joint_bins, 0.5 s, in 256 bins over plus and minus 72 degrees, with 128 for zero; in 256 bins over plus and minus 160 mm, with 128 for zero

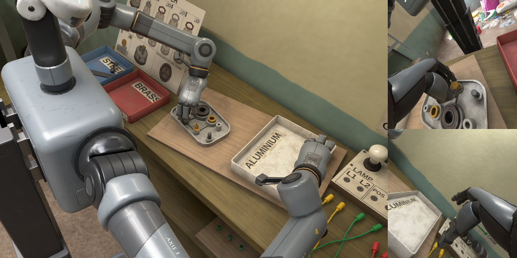R joints -17 85 -2 113 -56 10 128, 540 -288 196, 49 19 -85, 73 45 52, 96, tips 17 -13 122, 29 106 123, 6 107 125, -18 107 121. L joints 63 61 -82 85 -58 79 66, 448 151 55, 0 0 -100, 78 62 0, 15, tips 17 -32 123, 25 -67 125, 6 -62 124, -14 -43 57. Torso joints 765. Camera -61 -655 969, 39 58 -72, 84 -54 2

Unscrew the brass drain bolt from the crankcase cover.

129 128 128 128 128 128 128 255 128 128 128 128 128 128 128 128 128 128 128 128 114 159 130 163 125 62 207 2 128 128 128 128 128 128 128 128 128 128 128 128 128
